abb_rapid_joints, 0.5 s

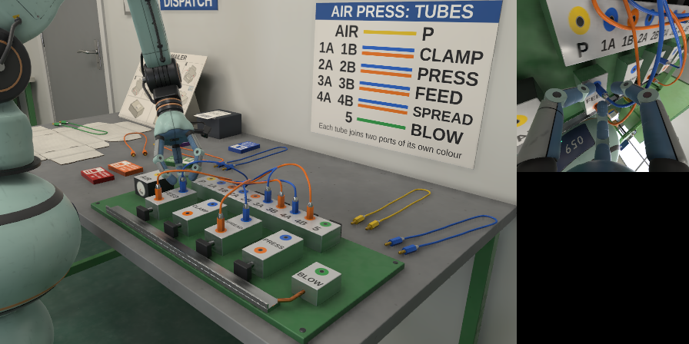R joints 1 33 125 136 -47 -8, 288 -135 65, -35 -50 -79, -57 -55 61, 28, tips 0 -21 147, 19 11 147, -20 11 148. Torso joints 292. Base. Camera -382 -778 406, 78 52 -34, 55 -83 0
MoveAbsJ [1.3,33.5,124.9,136.3,-47.3,-8.3], vmax, fine, tool0;
g_MoveTo 27.9;
Set_thumb [0.0,-21.0,146.9];
Set_index [19.4,10.7,147.2];
Set_middle [-20.0,10.8,147.8];
Set_torso [291.9];
Set_base [0.0,0.0,0.0];

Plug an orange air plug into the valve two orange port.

MoveAbsJ [-0.2,31.1,124.3,139.0,-49.8,-10.5], vmax, fine, tool0;
g_MoveTo 27.1;
Set_thumb [0.0,-21.6,146.9];
Set_index [18.4,10.9,146.8];
Set_middle [-18.5,11.2,146.7];
Set_base [-0.2,-0.1,0.0];
